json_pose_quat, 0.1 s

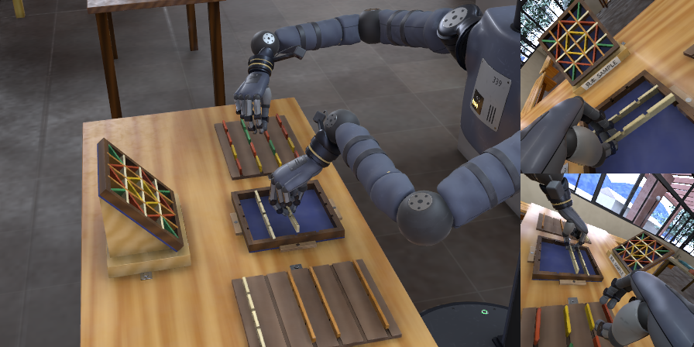R 540 -319 96, 0 34 -94, 57 77 28, 23, tips 15 28 124, 24 66 125, 6 67 125, -10 40 66, -22 39 59. L 542 -34 45, 5 0 -100, -100 0 -5, 2, tips 16 -37 124, 24 -54 126, 6 -53 126, -10 -42 58, -22 -42 52. Base. Camera 832 1222 929, -16 -84 -53, -98 20 -3
{"right": {"position": [0.540, -0.319, 0.096], "rotation": [0.052, -0.297, -0.939, -0.165], "gripper": 0.023, "thumb": [0.015, 0.028, 0.124], "index": [0.024, 0.066, 0.125], "middle": [0.006, 0.067, 0.125], "ring": [-0.010, 0.040, 0.066], "little": [-0.022, 0.039, 0.059]}, "left": {"position": [0.542, -0.034, 0.045], "rotation": [0.018, -0.706, 0.708, -0.016], "gripper": 0.002, "thumb": [0.016, -0.037, 0.124], "index": [0.024, -0.054, 0.126], "middle": [0.006, -0.053, 0.126], "ring": [-0.010, -0.042, 0.058], "little": [-0.022, -0.042, 0.052]}, "base": [0.000, 0.000, 0.000]}

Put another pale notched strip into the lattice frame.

{"right": {"gripper": 0.024, "little": [-0.021, 0.039, 0.060]}, "left": {"position": [0.542, -0.034, 0.043], "rotation": [0.018, -0.704, 0.710, -0.017], "gripper": 0.000, "thumb": [0.016, -0.045, 0.122], "index": [0.023, -0.051, 0.124], "middle": [0.006, -0.048, 0.123], "ring": [-0.010, -0.042, 0.057], "little": [-0.021, -0.042, 0.052]}, "base": [0.000, 0.000, 0.001]}
